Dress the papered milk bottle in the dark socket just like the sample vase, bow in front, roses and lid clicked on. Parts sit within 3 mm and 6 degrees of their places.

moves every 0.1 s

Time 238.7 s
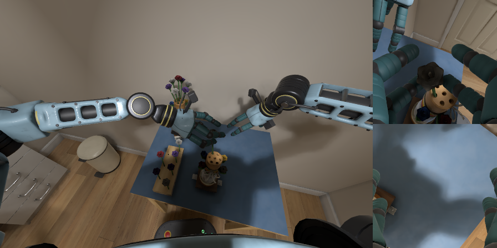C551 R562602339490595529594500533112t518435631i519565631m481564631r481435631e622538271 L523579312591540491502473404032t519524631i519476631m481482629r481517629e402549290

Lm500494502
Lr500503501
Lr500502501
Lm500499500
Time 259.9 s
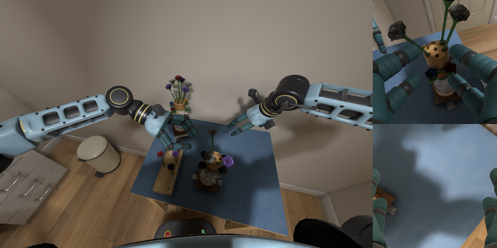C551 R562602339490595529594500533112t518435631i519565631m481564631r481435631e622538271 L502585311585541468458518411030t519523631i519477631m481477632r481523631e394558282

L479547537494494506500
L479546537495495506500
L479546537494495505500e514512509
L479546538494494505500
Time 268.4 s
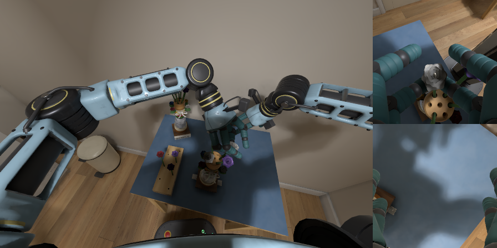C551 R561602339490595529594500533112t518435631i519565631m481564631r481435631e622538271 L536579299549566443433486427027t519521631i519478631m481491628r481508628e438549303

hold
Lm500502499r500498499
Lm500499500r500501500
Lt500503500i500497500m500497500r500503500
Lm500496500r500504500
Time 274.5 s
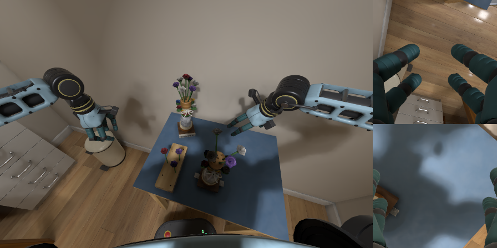C551 R562602338490595529594499533112t518435631i519565631m481564631r481435631e623538268 L428603329508600500504499400031t519524631i519477631m481477631r481523631e382543268

B483473564
B483473566
B485475561
B487479550
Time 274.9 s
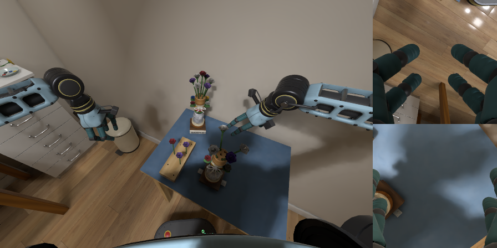C551 R562602339490595529594500533112t518435631i519565631m481564631r481435631e622538270 L427602329507600500504500400031t519524631i519477631m481477631r481523631e381543269

B491486535
B495493517
hold
hold
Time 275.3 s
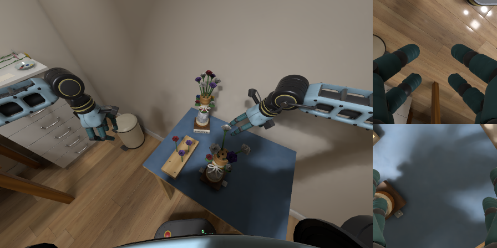C551 R562602339490595529594500533112t518435631i519565631m481564631r481435631e622538271 L427602329507600500504500400031t519524631i519477631m481477631r481523631e381543265

hold
hold
hold
hold
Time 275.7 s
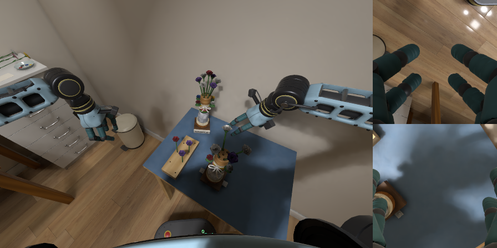C551 R562602339490595529594500533112t518435631i519565631m481564631r481435631e622538271 L428602329507600500504500400031t519524631i519477631m481477631r481523631e381543265

hold
hold
L509502498501497496500t500497500i500502500m500502500r500498500
L518503495501494492500t500496499i500505499m500505499r500495499
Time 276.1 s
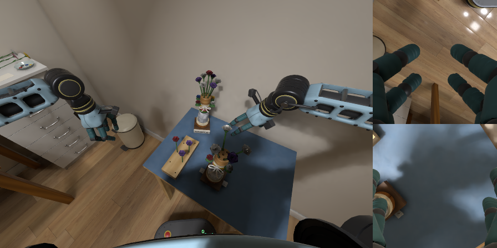C551 R562602339490595529594500533112t518435631i519565631m481564631r481435631e623538271 L429603329510600500506500400029t519523631i519477631m481477631r481523631e381543265

L529505493502491487500t500499500i500501500m500500501r500499500
L534507492503489484500t500499500m500500501
L538508492503488482500r500501500
L539508492504487482500
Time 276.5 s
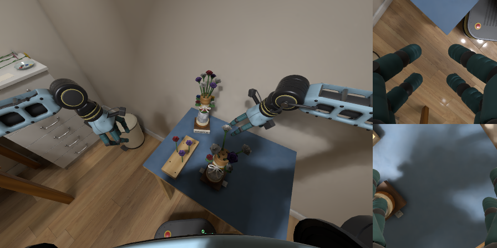C551 R562602339490595529594500533112t518435631i519565631m481564631r481435631e622538271 L442605327527596506519501402026t519521631i519478631m481478631r481522631e380546263

L539508492504487482500
L539508491505487482500t500501500
L539508491506487482500
L540509491507488482500
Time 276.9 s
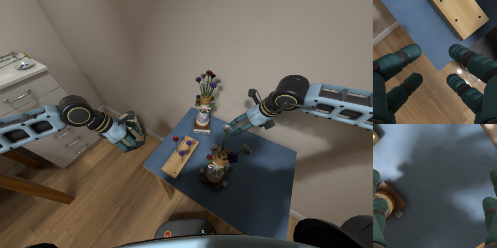C551 R562602339490595529594500533112t518435631i519565631m481564631r481435631e622538271 L456608324545588517535501406027t519522631i519478631m481478632r481522631e379549260

L540509491507488483500e498506496
L540509491508487483500
L540508491509487483500
L540509490509487484500
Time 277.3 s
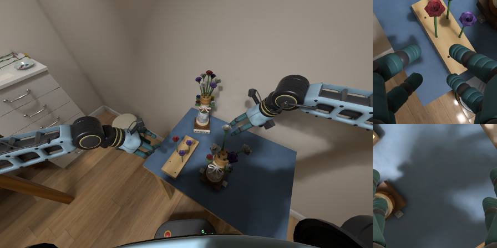C551 R562602339490595529594500533112t518435631i519565631m481564631r481435631e622538271 L470611322557575533549501413028t519522631i519478631m481478632r481522631e379552260

L540509490510488484500
L541509490510488484500
L542508490511489484500
L540507490511488485500
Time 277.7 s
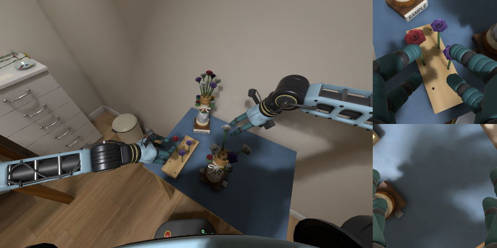C551 R562602339490595529594500533112t518435631i519565631m481564631r481435631e622538271 L485615320563559550561501421028t519522631i519478631m481478632r481522631e381561262

L534505491510490487500
L526504494508491490500
L515502496505495493500
L506501498503497497500
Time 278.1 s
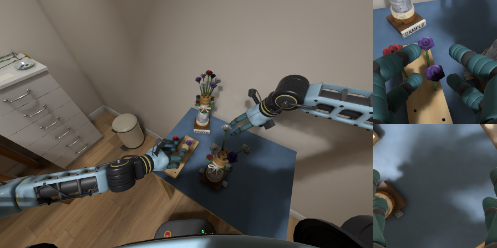C551 R562602339490595529594500533112t518435631i519565631m481564631r481435631e622538271 L493616318564548560568500427028t519522631i519478631m481478632r481522631e386576262

L501500499
hold
hold
L501514500
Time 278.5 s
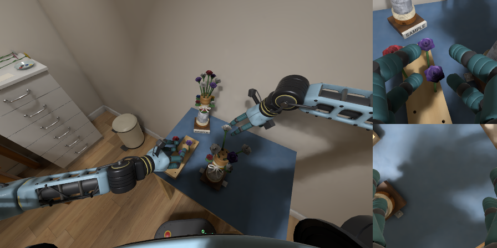C551 R562602339490595529594500533112t518435631i519565631m481564631r481435631e622538271 L494616318564547561569500427028t519522631i519478631m481478632r481522631e387577261

L502527502499500500500e507511501
L505532505e510514504
L508527507
L510520509
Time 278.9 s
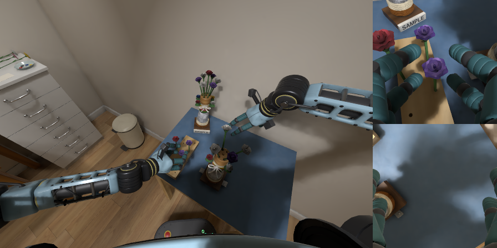C551 R562602339490595529594500533112t518435631i519565631m481564631r481435631e622538271 L496626320564548560569500427028t519522631i519478631m481478632r481522631e390581262

L510514509
L507507506
hold
L501500500
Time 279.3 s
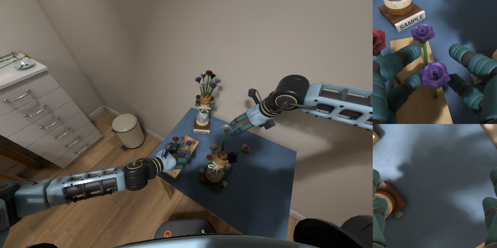C551 R562602339490595529594500533112t518435631i519565631m481564631r481435631e622538271 L498629323564548560569500427028t519522631i519478631m481478632r481522631e393584264

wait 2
Lm500503500r500498501
Lm500506499r500494499
L499499499
Lm500506498r500494498
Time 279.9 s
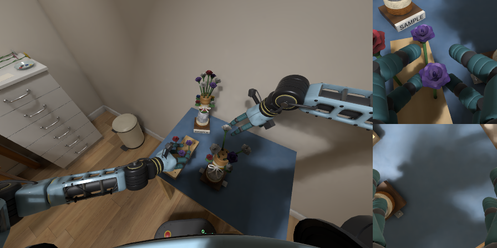C551 R562602339490595529594500533112t518435631i519565631m481564631r481435631e622538271 L498629323564548560569500428028t519522631i519478631m481483631r481517630e393585264

Lm500506498r500495498
Lm500505498r500495498
Lm500505498r500495498
Lm500505498r500495499
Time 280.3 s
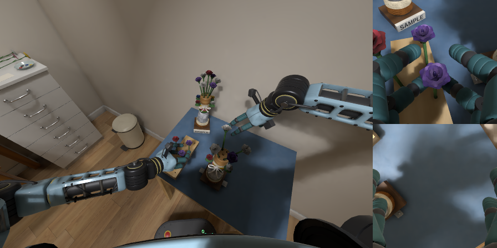C551 R562602339490595529594500533112t518435631i519565631m481564631r481435631e622538271 L498629323564548560569500427028t519522631i519478631m481489629r481511628e393584264

Lm500505498r500496499
Lm500505498r500496499
Lm500505498r500496499
hold
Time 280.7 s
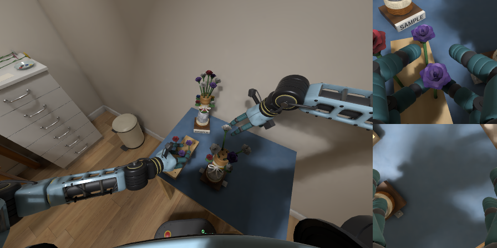C551 R562602339490595529594500533112t518435631i519565631m481564631r481435631e622538271 L498629323564548560569500427028t519522631i519478631m481491628r481510628e393584264

hold
hold
Lr500496498
L499500499
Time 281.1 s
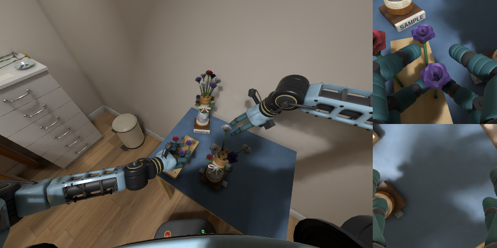C551 R562602339490595529594500533112t518435631i519565631m481564631r481435631e622538271 L498629323564548560569500427028t519522631i519478631m481491628r481509628e393584264

hold
hold
L499487500
L499474500500501500500
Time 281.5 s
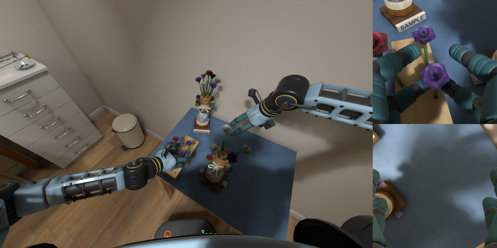C551 R562602339490595529594500533112t518435631i519565631m481564631r481435631e622538271 L498627323564548560569500428028t519522631i519478631m481491628r481509628e393584264

L500466500500503499500
L502466499501506499500
L504467499501512497500e491470513
L505466499502517496500
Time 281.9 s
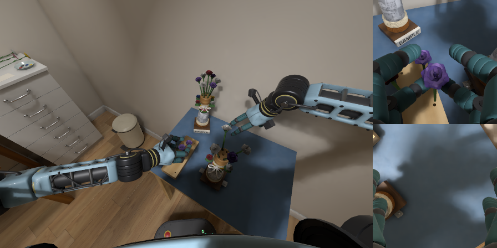C551 R562602339490595529594500533112t518435631i519565631m481564631r481435631e622538271 L499615323570546554562499421028t519522631i519478631m481492628r481509628e390577267

L506465500502520495500
L507463500502522495500
L507462499502523494500
L507462500502523494500
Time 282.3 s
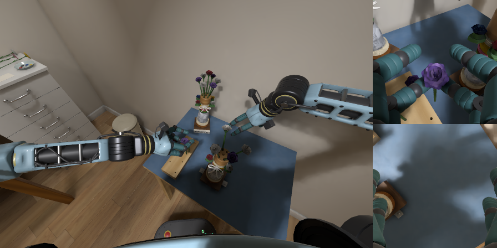C551 R562602339490595529594500533112t518435631i519565631m481564631r481435631e622538271 L502602322585540534538498408028t519522631i519478631m481492628r481509628e388559274

L508463500502522494500
L509464500502522495500e530422526
L511466498501522496500e534437521
L514467495501523496500
